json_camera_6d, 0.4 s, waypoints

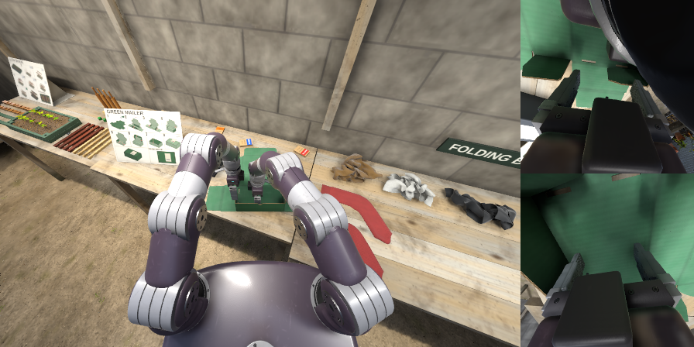R -13 116 952, -1 62 78, 0 -78 62, 93. L -118 75 903, 0 69 72, 0 72 -69, 94. Base. Head 0 51. Camera 1652, 0 -62 -78
{"right": {"position": [-0.013, 0.116, 0.952], "rotation": [-1.000, -0.007, -0.001, 0.005, -0.784, 0.621], "gripper": 0.093}, "left": {"position": [-0.118, 0.075, 0.903], "rotation": [1.000, 0.001, -0.003, -0.003, 0.723, -0.691], "gripper": 0.094}, "base": [0.000, 0.000, 0.000], "head": [0.001, 0.899]}

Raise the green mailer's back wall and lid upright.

{"right": {"position": [-0.013, 0.089, 0.896], "rotation": [-1.000, -0.006, 0.000, 0.004, -0.785, 0.620], "gripper": 0.060}, "left": {"position": [-0.118, 0.075, 0.912], "rotation": [1.000, 0.001, -0.004, -0.003, 0.743, -0.670], "gripper": 0.094}, "base": [0.000, 0.000, 0.000], "head": [-0.001, 0.899]}
